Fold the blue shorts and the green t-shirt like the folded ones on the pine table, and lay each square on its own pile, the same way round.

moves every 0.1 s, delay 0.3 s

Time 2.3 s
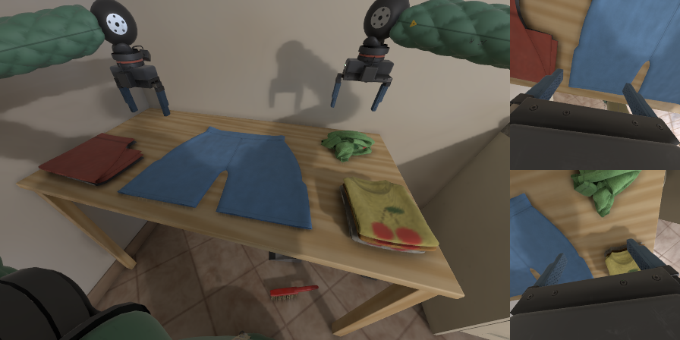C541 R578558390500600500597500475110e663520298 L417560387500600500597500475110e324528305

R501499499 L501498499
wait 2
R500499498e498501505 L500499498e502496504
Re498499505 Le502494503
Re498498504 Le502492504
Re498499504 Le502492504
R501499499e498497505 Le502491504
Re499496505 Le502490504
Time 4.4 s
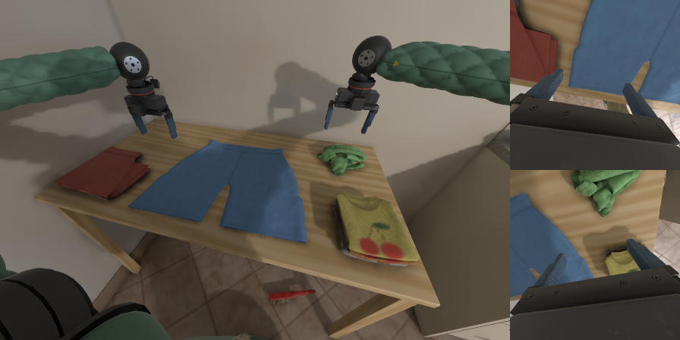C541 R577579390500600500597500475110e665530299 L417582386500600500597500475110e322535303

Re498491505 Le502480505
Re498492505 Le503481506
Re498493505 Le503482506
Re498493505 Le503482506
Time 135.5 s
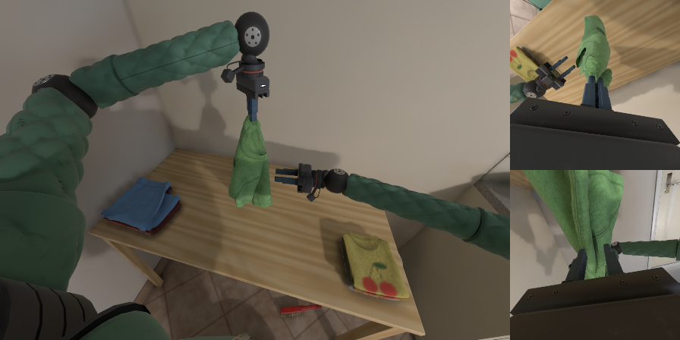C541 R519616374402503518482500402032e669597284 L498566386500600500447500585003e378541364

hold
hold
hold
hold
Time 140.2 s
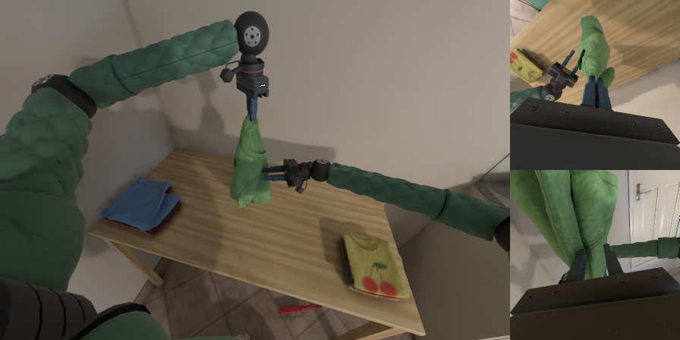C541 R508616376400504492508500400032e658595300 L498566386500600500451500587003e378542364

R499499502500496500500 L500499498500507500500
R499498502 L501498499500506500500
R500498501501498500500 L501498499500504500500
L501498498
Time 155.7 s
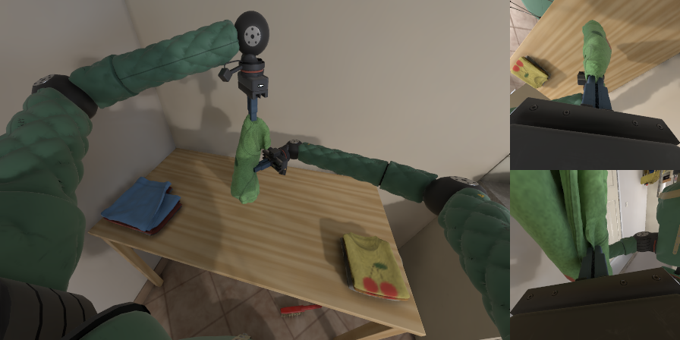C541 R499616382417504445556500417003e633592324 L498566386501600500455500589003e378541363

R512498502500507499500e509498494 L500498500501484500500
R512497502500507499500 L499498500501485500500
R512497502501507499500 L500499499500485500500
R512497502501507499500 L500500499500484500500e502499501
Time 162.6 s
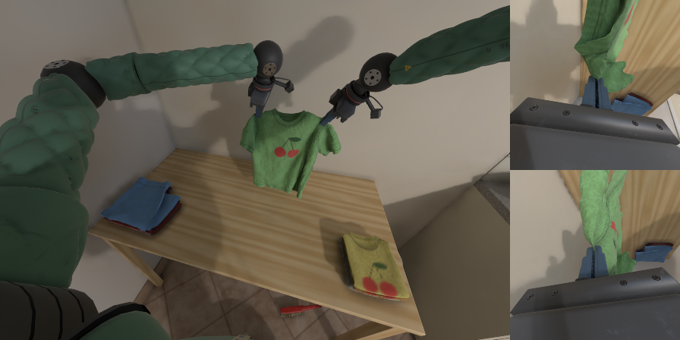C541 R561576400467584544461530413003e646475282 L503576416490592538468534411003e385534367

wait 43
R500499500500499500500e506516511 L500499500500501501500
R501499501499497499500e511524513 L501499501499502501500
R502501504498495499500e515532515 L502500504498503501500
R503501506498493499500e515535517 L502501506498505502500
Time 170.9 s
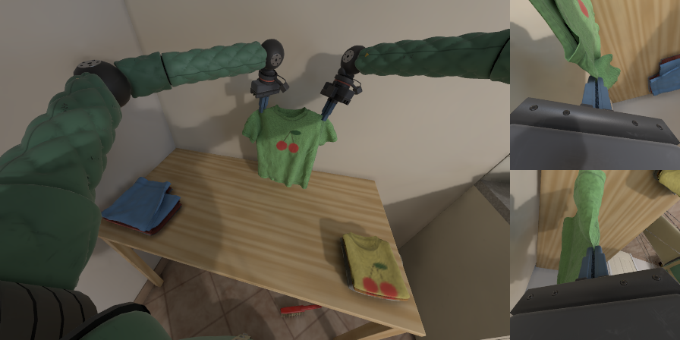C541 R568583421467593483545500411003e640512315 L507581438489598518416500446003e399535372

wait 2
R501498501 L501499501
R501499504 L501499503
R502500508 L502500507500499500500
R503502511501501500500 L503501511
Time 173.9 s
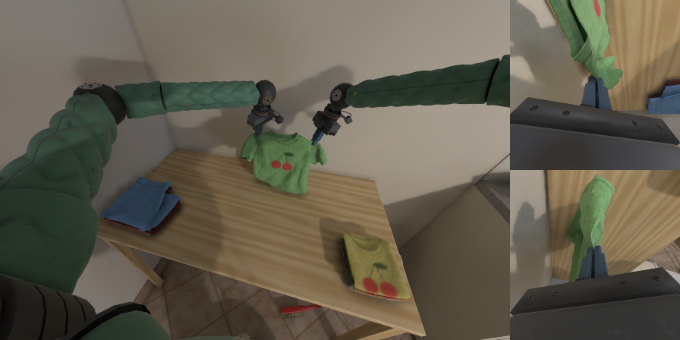C541 R563613415471596504530513405003e645516313 L502611432490595529427513433003e390549370

R493515475502502499500 L493516476502497499500
R494516475503502499500 L493517475502497499500
R494515476503503499500 L494516475502498499500e495509498
R494515475503503499500e506514500 L493515476503498499500
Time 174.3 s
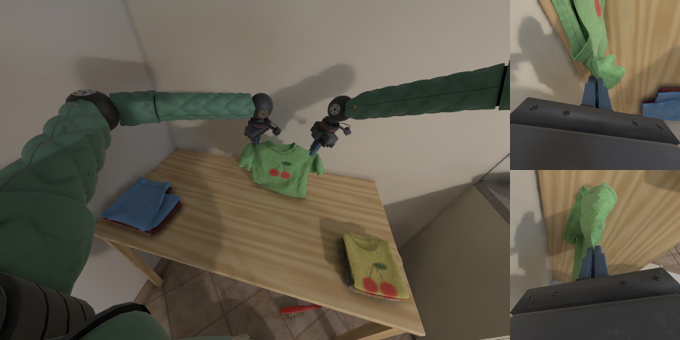C541 R560620407472596508526515405003e647514311 L499618424491595531430516431003e384553367

R493516475503502499500e508519500 L493515476503497499500
R494517476503502499500e508521501 L494516476502497500500
R494515478503503499500e508520501 L494516477502498500500
R494516477502503499500e506519502 L494516478502498499500
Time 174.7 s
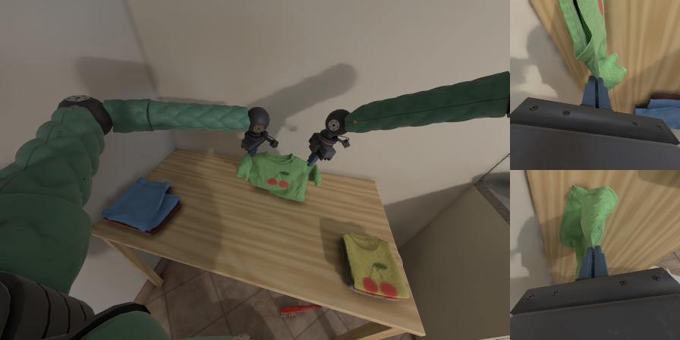C541 R557628397474596514523520405003e650515308 L496626413491593535433520429003e379555365

R494516478503503499500e505519502 L494516479502497499500
R494515480503503499500e507523501 L494516480502497499500
R495516480503503499500e504521503 L494517480503497499500
R495516481503503500500e501515504 L495516482503497498500
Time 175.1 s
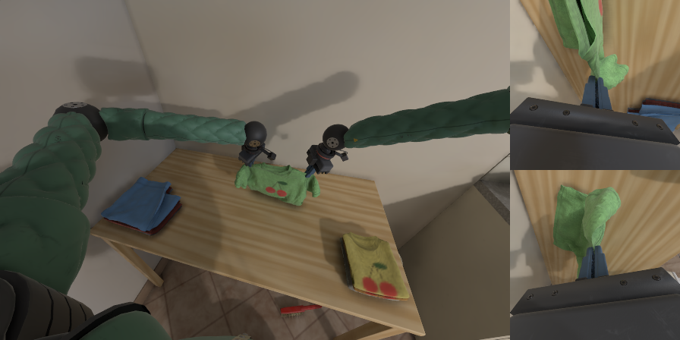C541 R555634389476596518520523405003e653520307 L494632406491592537435523427003e376559363

R494515482503503500500e502520504 L495516482503497498500
R495517482503503500500e506530502 L495516482502497498500
R495517482503504499500e506529502 L495517482502497498500
R496516483503504500500e502521503 L496516482502497498500
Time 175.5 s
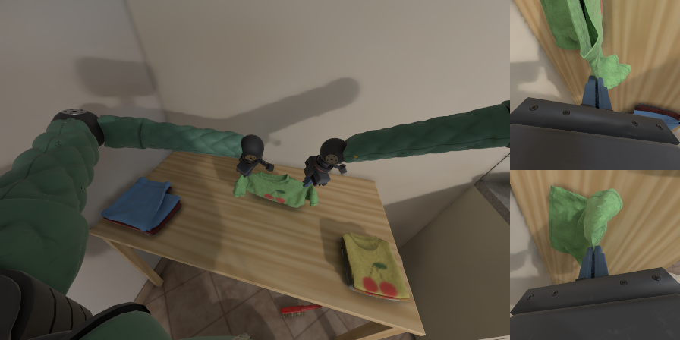C541 R552641382478595523516527405003e655526307 L491640398491591540439527426003e373564362

R495516482503503500500 L495517483503497498500
R495516482504503500500 L495516483503497498500
R495516483504504499500 L495517483502497499500
R495517483503504499500 L495517483502496499500
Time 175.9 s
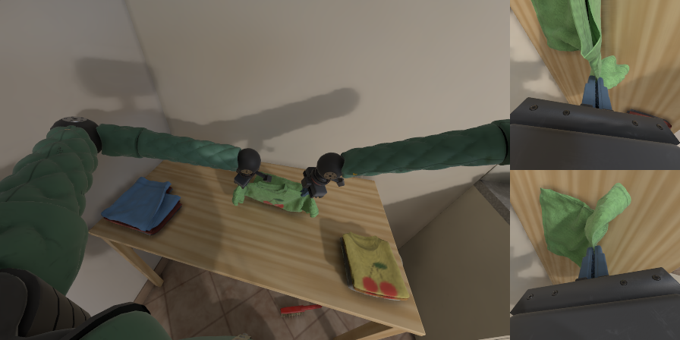C541 R550648375480594528511530405003e658534307 L489647391492590543443531424003e371569360

R495517483503503500500 L495518482502496498500
R495517482503503500500e501520503 L495517483503497498500
R495516482503504500500 L495516483503497498500
R495517482503504499500 L495516482503497498500
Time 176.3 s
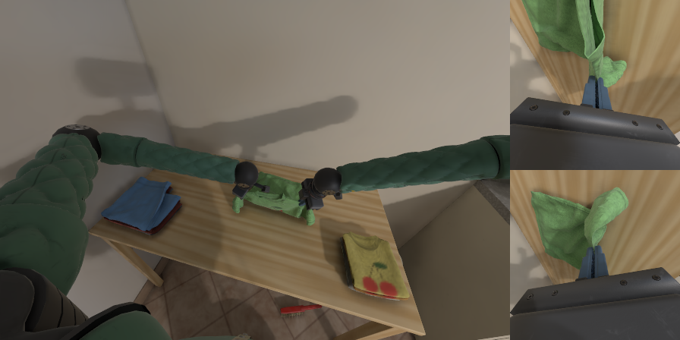C541 R548656368482593533507535407003e659542307 L487655385492589545448535422003e369574358

R495518482503503500500 L495518482502497498500
R495517483504503500500 L495517483502497498500
R496516483504504500500e498524502 L495517483502497498500e501511498
R496516482503504499500 L495517483503496498500e502513498
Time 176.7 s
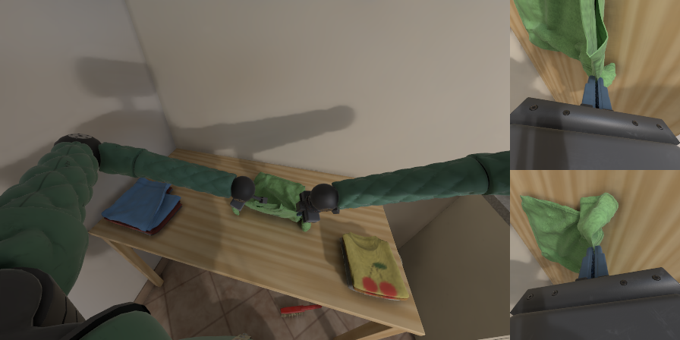C541 R546664362484591538502539408003e660552308 L485663378493587548452539422003e368580356

R495515483503503500500 L495516483503496499500
R495516483503503500500 L495516482502497498500
R495516482503504500500 L496515483502497498500
R495515482503504500500 L495516482502497498500
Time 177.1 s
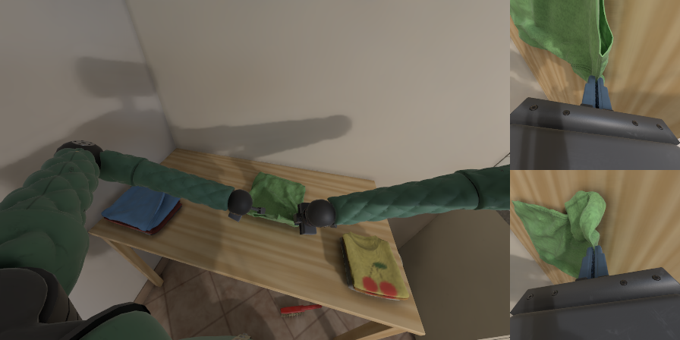C541 R544670355487589543498543410003e659561308 L483670371492586551457543421003e367585354

R495515483503504501500 L495515482502497498500
R495515482503504501500e497525498 L495515482502496497500
R495515482504504501500e497523499 L495515483502496497500
R496513484503503500500e496521499 L495514485502497498500
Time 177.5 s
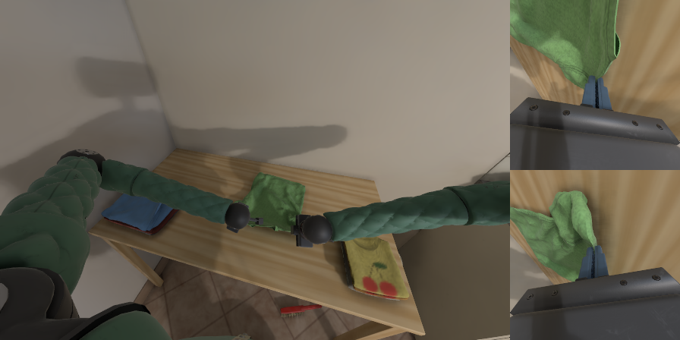C541 R542677348489587547493547412003e659573307 L481677365493585553462547420003e366591352

R496512486502503500500e496520499 L496512486502497498500
R497508489502503500500e497517498 L497509489
R498506492e498511499 L498506492501498499500
R500504494501501500500e499505500 L499503494
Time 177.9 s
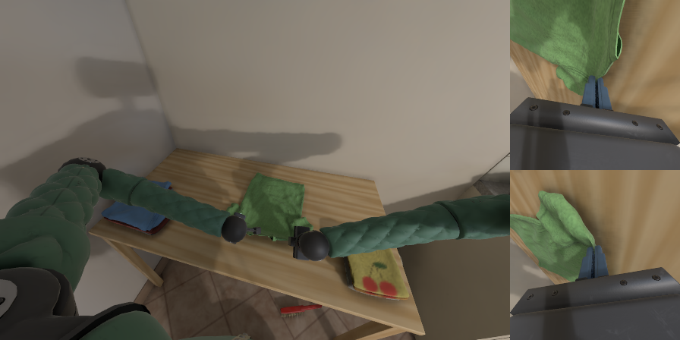C541 R540683342491585551488550414003e658582306 L479683359494583555468550420003e365597349

L500501496
hold
hold
hold
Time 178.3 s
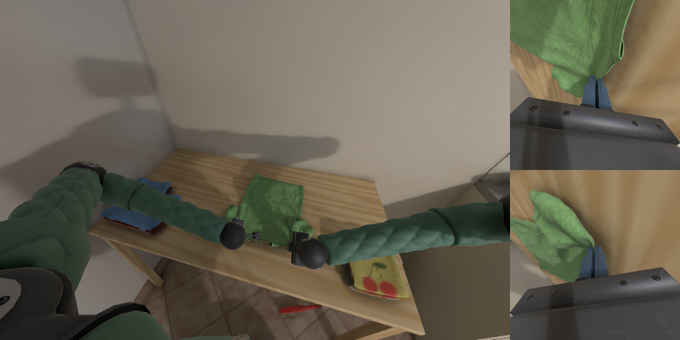C541 R539686340492585552487551415003e657586306 L478686357493583555469551420003e365599348

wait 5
R500499500500500500510 L501499500501500500510
R500499501500500500506 L501499501501500500506
R501498501501500500513 L501499501500500500509
L501498500
R501498499500500501513 L501497499500500500514
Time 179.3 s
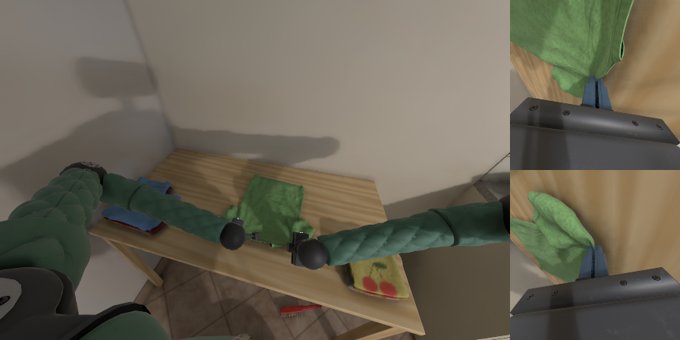C541 R539686340492585552487551415010e657585306 L478686357494583556469552420013e365599349

R500497499 L501496498
R500495498500500500500 L501495497
R500493494 L500493494
R501490490500500500504 L500490490500500500504
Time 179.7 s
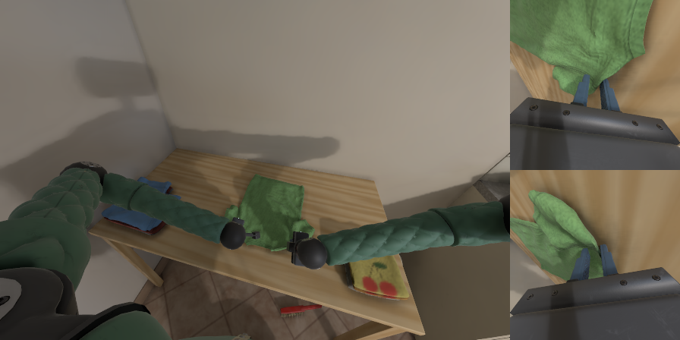C541 R539685341491585553486551415021e657585306 L478685357494583556469551420021e365599349

R501487487 L500487488e502496503
R501485487 L501485487500500500503
R501483486 L501482486
R502481486500500500505e504489498 L501480485
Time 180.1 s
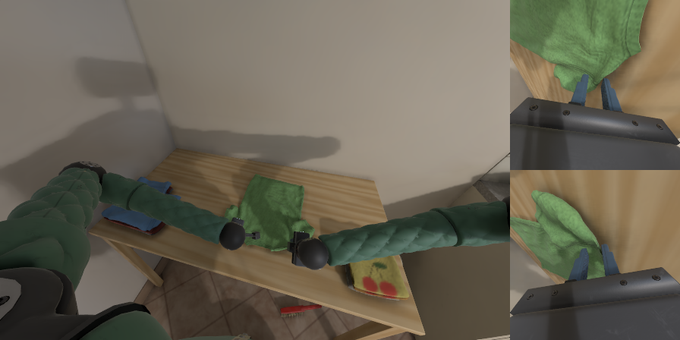C541 R539682338491585552486551415025e659584305 L478682354494583556469551420025e365598349

R502481488e503488499 L501481487
R501481491500499499500e504487500 L501483490500499500504
R500484496498496497500e500481506 L500487494497494497500
R499485504496492495503 L498489498495490494500
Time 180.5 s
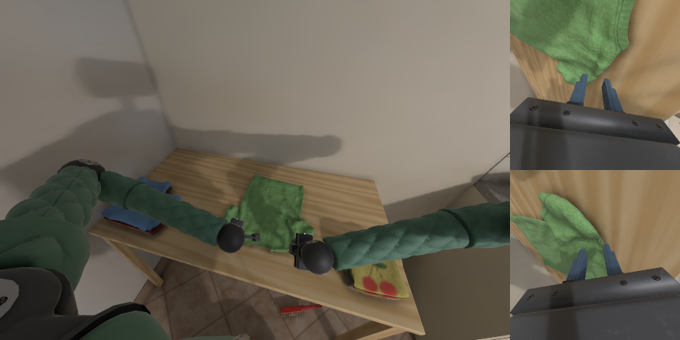C541 R540675333491585553486551415030e660580304 L478675349494583556469551420028e365596349

R496486512494490494500 L496491502494487493500
R495486518494490493500 L495492503494487493500
R494486523494490493500 L494492504494487492500
R493486527494490493500e479463523 L493492505494487492504
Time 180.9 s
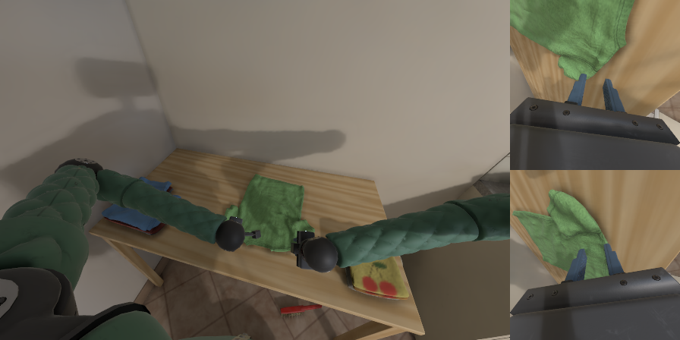C541 R539669333492587549496548413033e658571308 L477670348493586551480549415032e362595348

R491486532494490494500e477463524 L493492507494487492500
R491487535494490494504 L493493508494487493505
R491488538494490494500 L492494508493487493500
R490490538494490493505e471472522 L492495508493488492500
